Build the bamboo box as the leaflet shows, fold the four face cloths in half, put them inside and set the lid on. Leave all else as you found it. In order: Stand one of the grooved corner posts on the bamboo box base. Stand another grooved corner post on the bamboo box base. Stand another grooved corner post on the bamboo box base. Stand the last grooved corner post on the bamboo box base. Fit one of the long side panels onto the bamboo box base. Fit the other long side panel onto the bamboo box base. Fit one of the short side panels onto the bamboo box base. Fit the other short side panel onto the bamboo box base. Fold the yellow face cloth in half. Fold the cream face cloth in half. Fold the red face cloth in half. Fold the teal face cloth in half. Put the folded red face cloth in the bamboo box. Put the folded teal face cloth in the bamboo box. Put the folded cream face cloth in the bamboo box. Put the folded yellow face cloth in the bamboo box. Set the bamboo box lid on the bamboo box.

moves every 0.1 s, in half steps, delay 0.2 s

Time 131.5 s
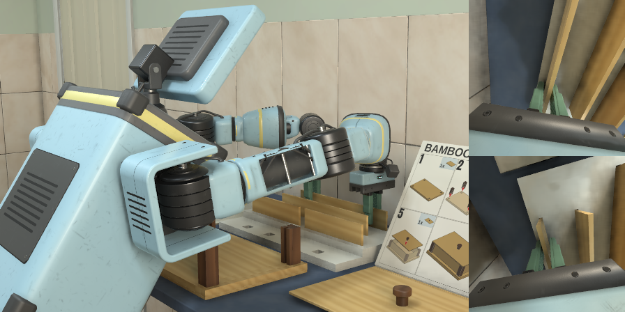C510 R580612661500600500418500443013e543557593 L548614706500600500418500443014e471560699

hold
hold
R500500500500500500487 L500500500500500500486
hold
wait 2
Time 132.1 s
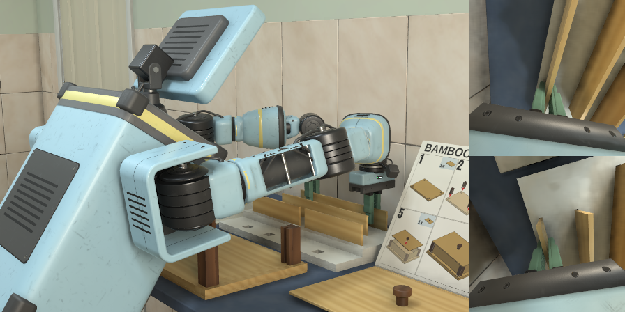C510 R580612661500600500418500443006e543557593 L548614706500600500418500443006e471560699

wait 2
R500494500 L500494500
R500484500 L500484500
R500470500 L500470500
R498458499 L500456500
R495442497e497490501 L495440497e498464496
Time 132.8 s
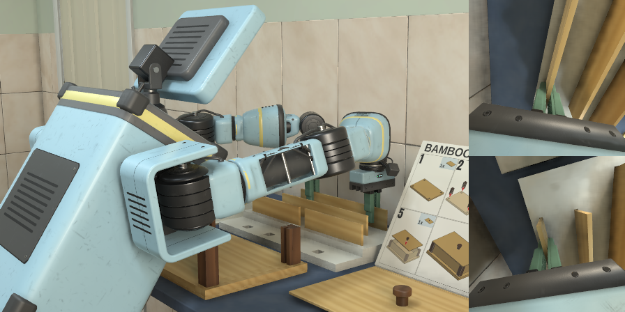C510 R580610661500600500418500443005e543556593 L548612706500600500418500443006e471559699

R490430494e493460496 L490430494e492456502
R479430485 L479430485
R467434477 L467434477
R457446471 L457446471
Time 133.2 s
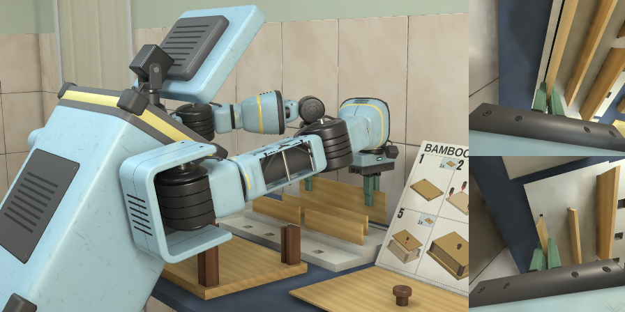C510 R579599661500600500418500443005e542551593 L547600706500600500418500443006e470552698

R451456465 L449456464
R444466461 L443466460e452474539
R439474458 L439476458e452476536
R438482457 L438482457e454480533
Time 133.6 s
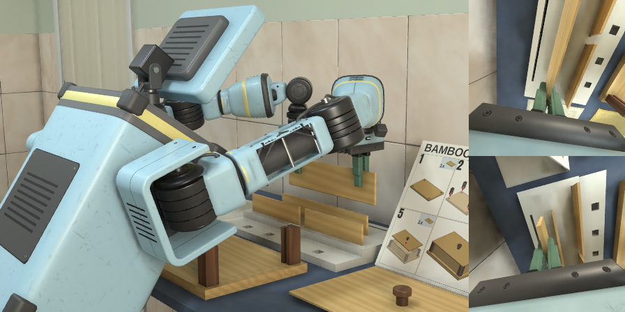C510 R570586655501600500418501443005e546540582 L538588699500600500418500442006e462545705

R439486458 L438486457
R438490457 L438490457
R438492457 L436494455
R438496457e504486455 L436498455
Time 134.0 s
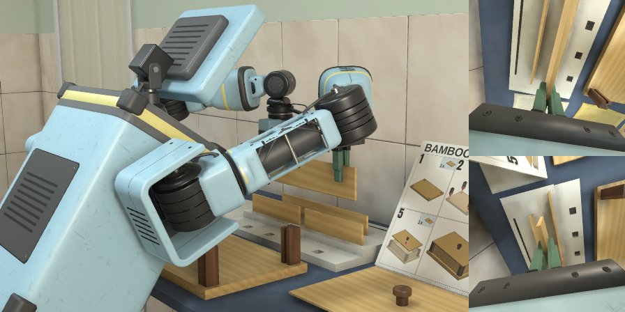C510 R557582645501600500418501442005e549535569 L525584690500600500419500442006e451541713

R436498455e501484456 L436500455
R438498457e502488459 L438500457
R439498455e502490463 L438500457
R436500455e504498467 L436500455
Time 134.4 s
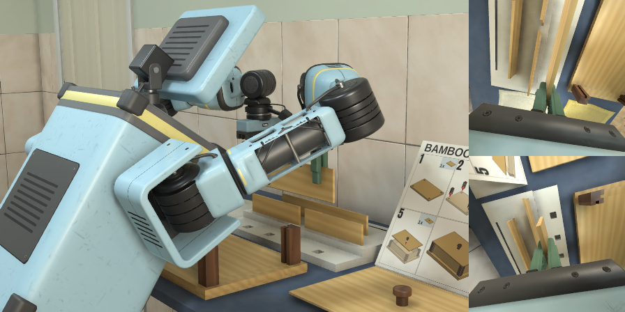C510 R542581635501600500418501442005e550531559 L510583680500600500419500442006e443540717

R438500457e508510472 L436502455
R438500457e506510478 L438502457
R441500459 L438502459
R451506465e507510485 L450508467e486490500
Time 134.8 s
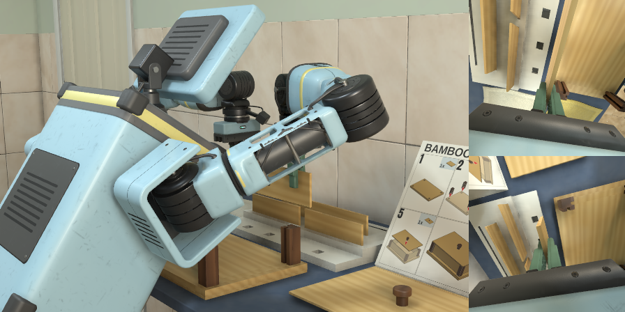C510 R528581626501600500418501442005e550530552 L497582671501600500419500442006e437538720

R465514476e510522495 L465516476
R484518488e511524497 L481518488
R495514497 L494516499
R500508500 L499510502502502501500
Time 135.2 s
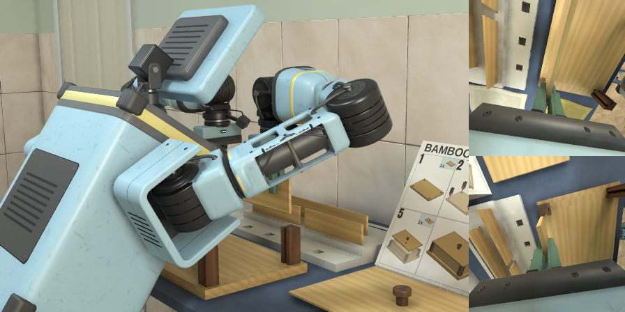C510 R518583618501600500418501442005e551532550 L486584663501600499418500442006e434536721

hold
hold
hold
R503500502
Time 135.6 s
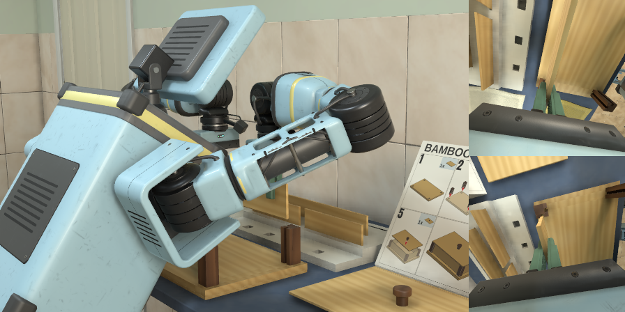C510 R517585617501600499418500442005e552534550 L485586663500600499418500442006e434537721

R503502502 L502502501
R502504501 L502506501
R503506499 L502508501
R502508501 L502510501
R502510501 L502512501
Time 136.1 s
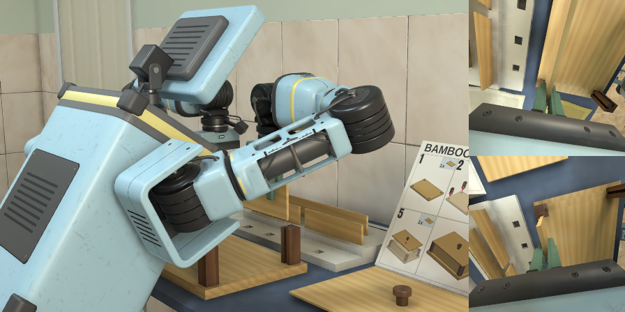C510 R517586617500600499418500442005e552535550 L485587663500600499418500442006e434537721

R502512501 L502512501
R500512500 L500512500
R500510500 L500510500
R500506500 L499508502
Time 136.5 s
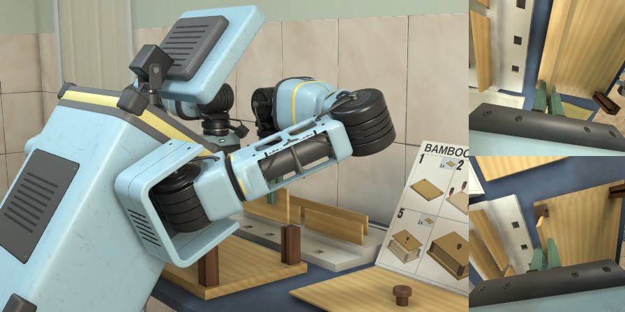C510 R517588618500600500418500442005e553536550 L486589663500600500418500442006e435539721

R500504500 L499506502
hold
L500502500
hold
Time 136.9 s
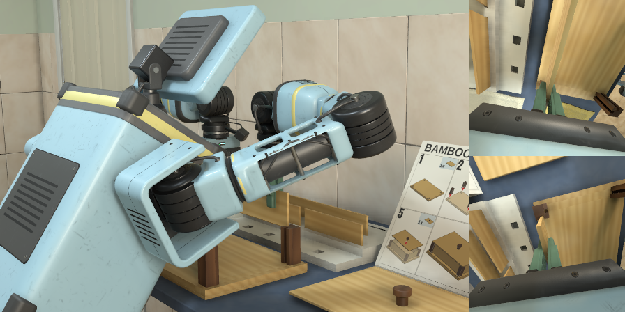C510 R517590618500600500418500443005e553537550 L485591663500600500418500443006e435539722

hold
R500502500 L500504500
R500508500 L499508502
R500516500 L499516502
R500522500 L500522500
R500526500 L500526500
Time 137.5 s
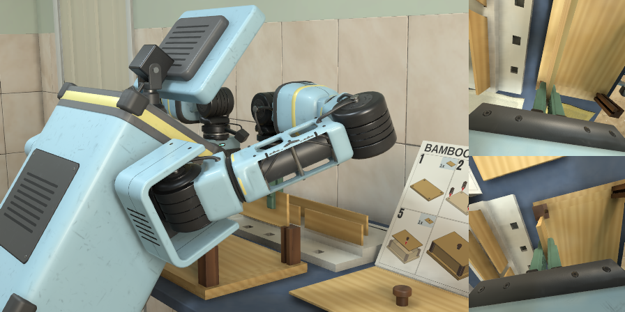C510 R517590618500600500418500443005e553537550 L486592663500600500418500443006e435540722

R500524500 L500524500
R500518500 L500518500
R500510500 L500512500
R500504500
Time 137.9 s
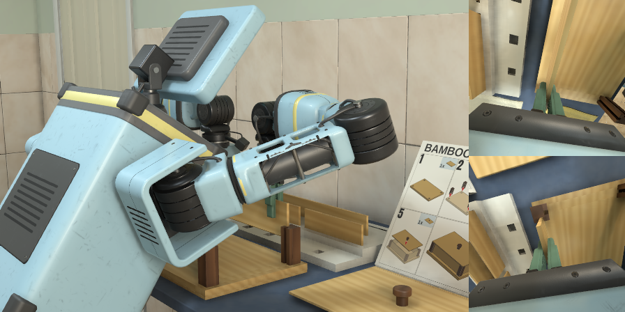C510 R517596618500600500418500443005e554540550 L486597663500600500418500443006e436543722

hold
hold
R500502500 L500502500
R500504500 L500506500
R500510500 L500512500e500498500
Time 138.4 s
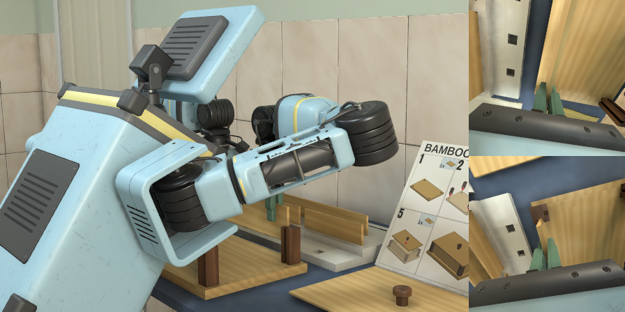C510 R517597618500600500418500443005e555541551 L486598663500600500418500443006e436544722

R500516500 L497516501
R500522500 L499522502
R500526500e504506498 L500526500
R500528500 L500530500
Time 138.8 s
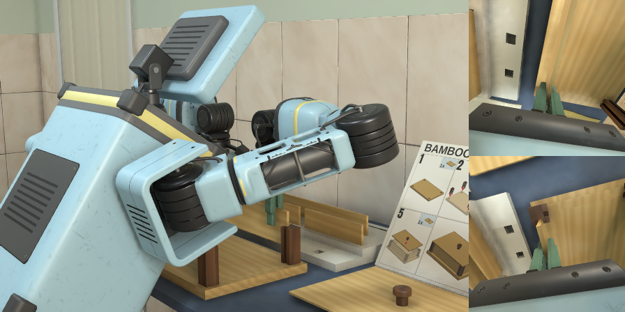C510 R517600618500600500418500442005e555542551 L485601663500600500418500442006e436544723

R500526500 L500528500
R500522500 L499524502
R500518500 L500518500
R500512500 L500512500
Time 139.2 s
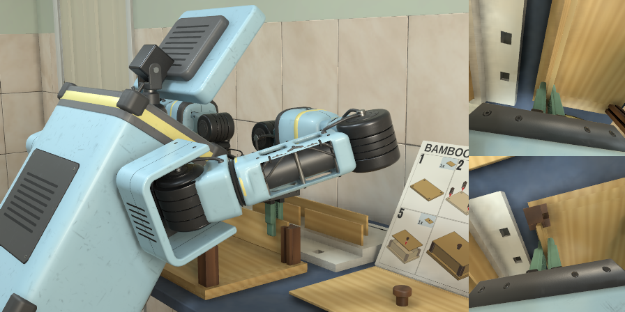C510 R517606618500600500418500443005e556544552 L486607663500600500418500443006e437547723

R500506500 L500508500
R500504500
hold
hold
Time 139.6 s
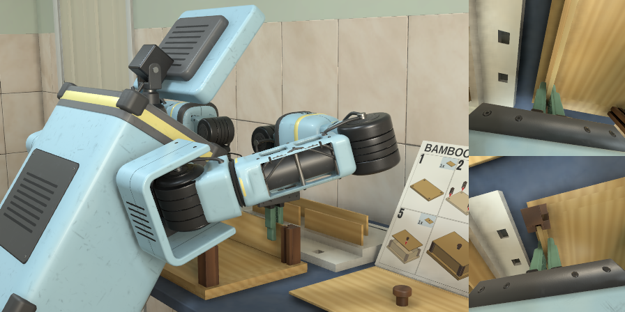C510 R517608618500600500418500443005e556546552 L485609663500600500418500443006e437549723

R500510500 L500510500
R500514500 L500514500
L500516500
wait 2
R500506500 L500506500
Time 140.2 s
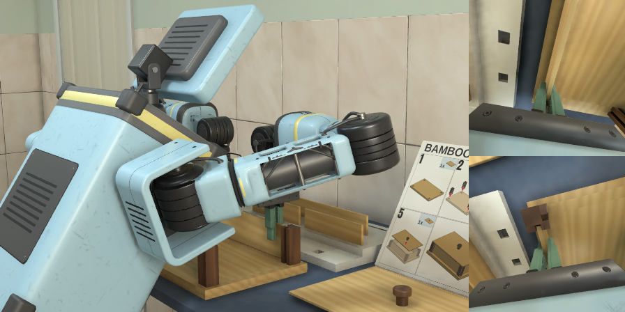C510 R517608618501600500418501443005e556546552 L485609663501600500418501443006e437549723

R500498500 L500498500
R500496500 L500496500
hold
hold
hold
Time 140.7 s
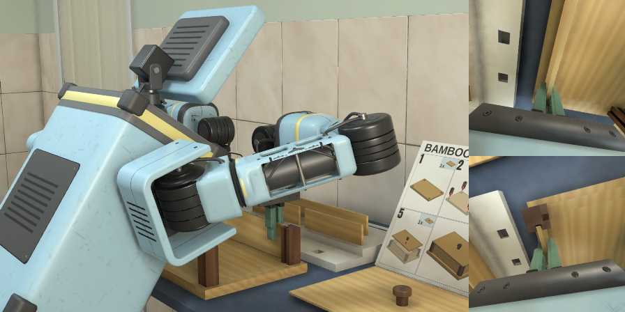C510 R517608618500600500418500443005e556546552 L485609663500600500418500443006e437549723

L500502500
R500502500 L500504500
R500504500
hold
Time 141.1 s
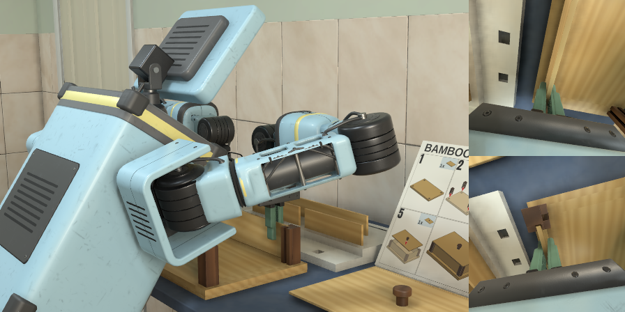C510 R517608617500600500418500443005e556546552 L485609663500600500418500443006e437549723

hold
R500500500500500500525 L500502500500500500525
hold
hold
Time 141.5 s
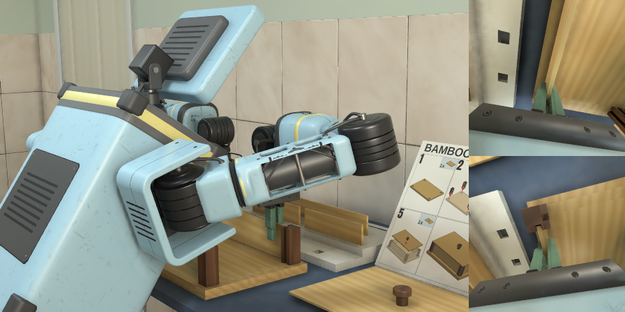C510 R517608618500600500418500443005e556546552 L485609663500600500418500443008e437549723

hold
hold
hold
hold
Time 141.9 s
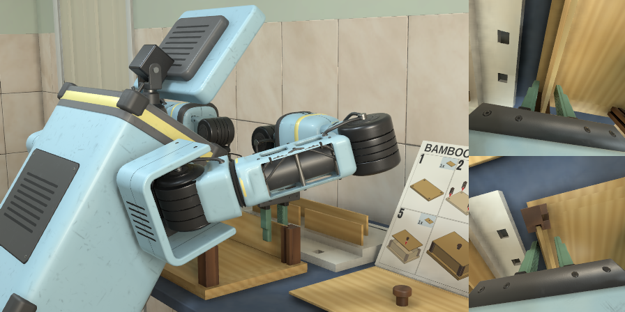C510 R517608618500600500418500443030e556546552 L485609663500600500418500443031e437549723

R500494500 L500492500
R500484500 L500482500
R500468500 L500468500e497476493
R502452501 L502454501
